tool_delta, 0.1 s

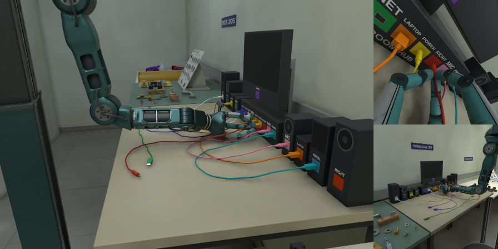R 221 315 928, 98 11 -14, -9 -36 -93, 5, tips 0 -14 152, 8 4 153, -8 5 153. Base. Camera 1210, -1 30 95, 100 3 0

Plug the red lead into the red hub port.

R500500505500500500498t500500500i499499499m502499500
